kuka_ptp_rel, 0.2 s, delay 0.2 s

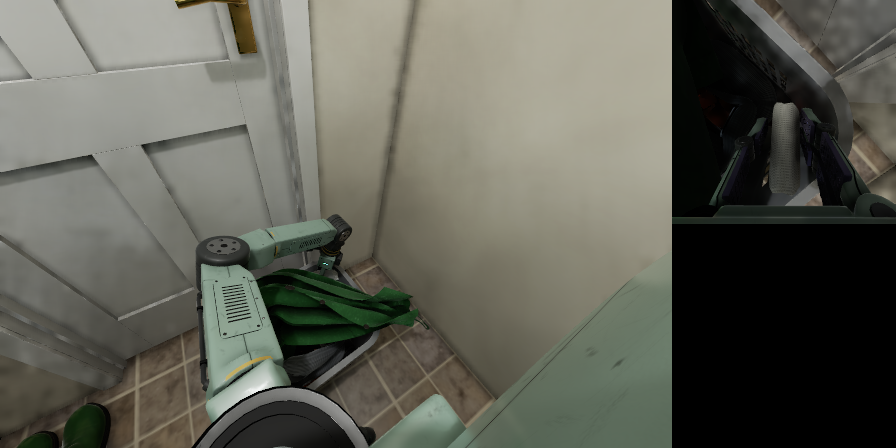R joints -7 81 112 83 104 80 -127, 699 -250 263, 8 24 -97, 73 -68 -10, 41. Torso joints 295. Head -30 44. Camera 227 -41 1028, 62 -36 -69, -50 -87 0

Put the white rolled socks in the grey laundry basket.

PTP_REL {A1 0.24, A2 -1.94, A3 1.32, A4 -2.24, A5 1.22, A6 -1.92, A7 0.74}
GRIP(30.7)
